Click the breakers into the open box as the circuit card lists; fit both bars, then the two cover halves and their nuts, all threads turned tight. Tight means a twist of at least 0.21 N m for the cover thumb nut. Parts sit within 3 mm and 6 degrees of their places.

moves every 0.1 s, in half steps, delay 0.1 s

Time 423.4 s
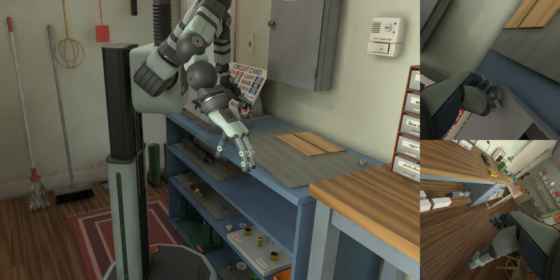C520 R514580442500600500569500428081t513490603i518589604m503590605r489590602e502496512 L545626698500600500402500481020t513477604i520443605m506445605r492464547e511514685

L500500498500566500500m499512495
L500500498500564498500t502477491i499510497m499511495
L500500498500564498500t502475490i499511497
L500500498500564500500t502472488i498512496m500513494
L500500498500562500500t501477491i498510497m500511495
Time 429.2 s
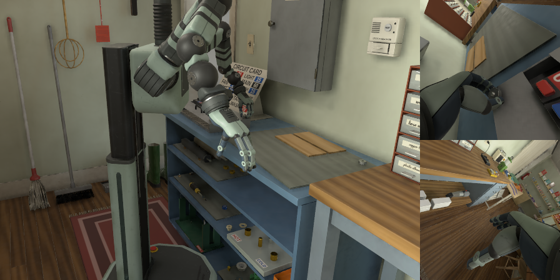C520 R514580442500600500569500428081t513490603i518589604m503590605r489590602e502496512 L546626699499600501434499575018t520475604i518442605m504447604r492464547e512525691

L498500494498516500500
L498500494500514498500t490468484
L498500498500498500500
hold
Lt499470485i499521493m501509496
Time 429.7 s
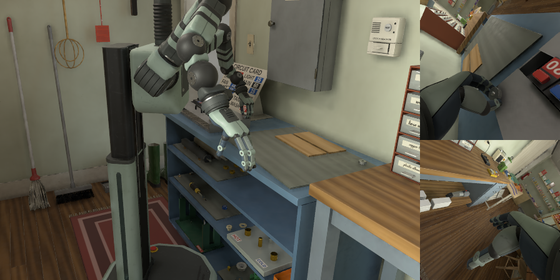C520 R514580442500600500569500428081t513490603i518589604m503590605r489590602e502496511 L546626699499600500442500581011t505469602i519442605m504449603r492463547e512527691

Lt514478490i498520494m500511496
Lt512488495i498516494
L486500505t511490496i498514495m500510496r500500501
L480498506502498500500t508503502i500505498m500503498r500502503
L476496506t504521507i501494500m500492501r500503506
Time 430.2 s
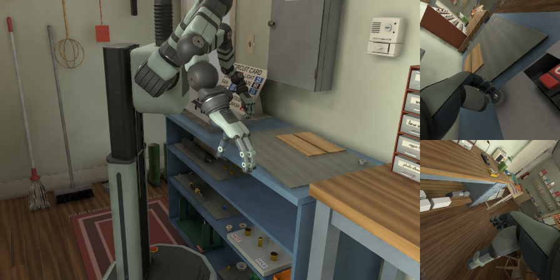C520 R514581441500600500569500427081t513490603i518589604m503590605r489590602e502496511 L547626698500600500442500581000t504453596i519448605m505450604r492463547e513527691

L476492504t502530508i501489501m500487502r500503506
L476490504t504536508i500489500r500501506
L478494504t507538507
L492500503t513529502i500497500m500497500
Lt507506501
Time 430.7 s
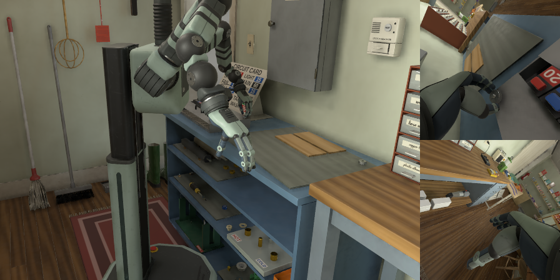C520 R514580442500600500569500428081t513490603i518589604m503590605r489590602e502496511 L544623699500600501441500581035t507483604i520437605m505436606r492466555e512525690

Lt503495500
Lt499490500m500502499
hold
hold
hold
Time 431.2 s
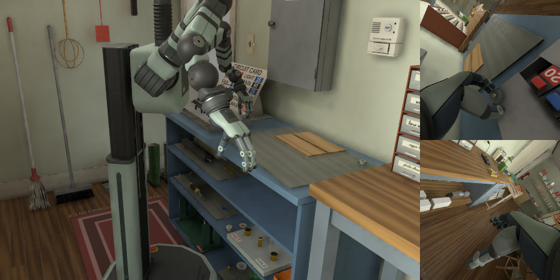C520 R514581442500600500569500428081t513490603i518589604m503590605r489590602e502496512 L544623699500600501441499581037t513486604i520436605m505437605r492466555e512525690

hold
Lm500500501
L498500498
hold
L498500498
Lm500500499
hold
